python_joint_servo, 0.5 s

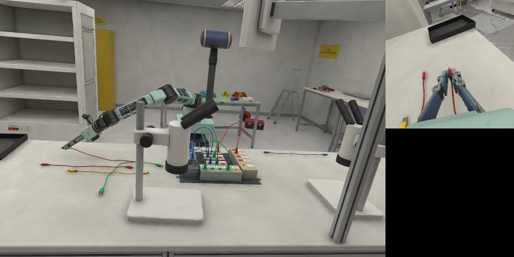R joints 26 72 -43 54 -11 28 71, 501 -686 66, -2 -81 -59, -100 4 -1, 12. Torso joints 429. Base. Camera 1759 -162 606, -95 10 -31, 8 99 8
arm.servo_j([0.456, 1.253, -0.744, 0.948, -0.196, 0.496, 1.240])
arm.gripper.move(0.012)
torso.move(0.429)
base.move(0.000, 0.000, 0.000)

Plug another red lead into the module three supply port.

arm.servo_j([0.257, 0.965, -0.754, 1.159, -0.204, 0.688, 1.180])
arm.gripper.move(0.000)
